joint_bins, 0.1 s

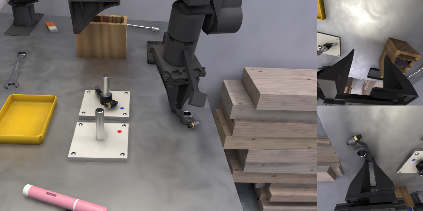R joints 18 40 73 66 75 -88, 479 -161 16, -7 25 -97, -96 -28 0, 11. L joints 49 22 80 77 91 51, 268 15 115, 4 -2 -100, -4 100 -2, 75. Camera 391 -710 376, 8 83 -54, 100 -5 7

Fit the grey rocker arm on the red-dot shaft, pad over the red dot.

128 125 125 132 128 136 5 128 128 128 128 128 128 255
